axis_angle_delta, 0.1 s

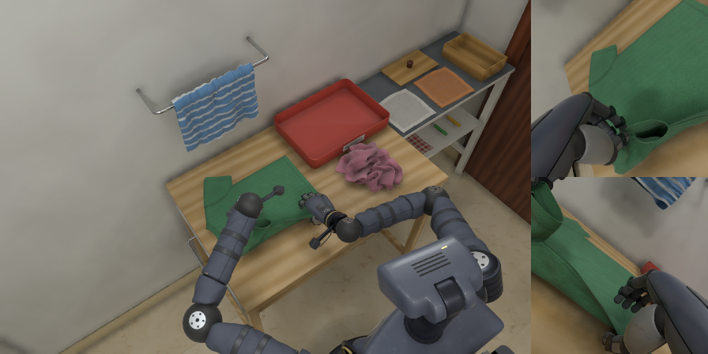R 556 -69 847, 42 0 -91, 91 0 42, 42, tips 15 18 124, 21 75 125, 4 76 125, -12 76 122, -28 79 109. L 587 127 919, -22 0 -98, -98 0 22, 0, tips 20 -50 120, 23 -61 126, 4 -49 122, -12 -50 122, -28 -52 109. Base. Camera -40 369 2099, 52 -26 -81, -55 -83 -8

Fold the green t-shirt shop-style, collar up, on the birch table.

right position: 0.5 -0.4 -0.1; rotation: -0.05 -0.99 -0.10 0.1; gripper: 4.3; thumb: -0.1 0.0 0.0; index: 0.0 0.0 0.0; middle: -0.1 0.0 0.0; ring: 0.0 0.0 0.0; little: 0.0 0.1 0.0
left position: 0.0 0.0 0.0; thumb: 0.2 -2.9 -1.9; index: -0.4 2.8 -1.3; middle: 0.0 0.4 -0.3; ring: 0.0 0.0 0.0; little: 0.0 0.0 0.0
base: 0.0 0.0 0.0
